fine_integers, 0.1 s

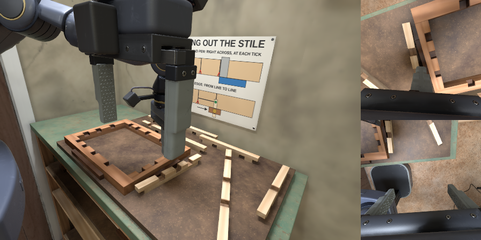R 262 -400 257, 0 0 -100, 0 -100 0, 110. L 445 -272 97, 0 -1 -100, 37 93 -1, 0. Base. Camera 148 -560 341, 72 60 -36, 65 -76 5
26209,-40021,25729,-31392,0,36,11000,44503,-27232,9681,-5838,-30839,112,0,0,0,0

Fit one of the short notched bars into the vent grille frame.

26204,-40029,25734,-31396,0,29,11000,44520,-26988,9715,-6193,-30757,80,2,22,-6,-4
